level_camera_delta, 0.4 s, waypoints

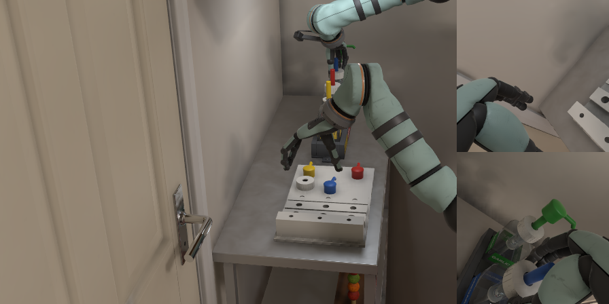R 249 674 1836, 0 100 1, 53 0 85, 39, tips 13 14 104, 20 66 105, 5 65 105. L 119 638 1224, 0 100 -1, 95 0 -31, 81, tips 13 10 103, 18 -89 104, 3 -89 105. Base. Camera 828, -3 44 90, 100 7 0

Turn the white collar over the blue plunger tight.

R500499500500436500508t500496500i500505500m500504500 L500500500500500500500 B500500500
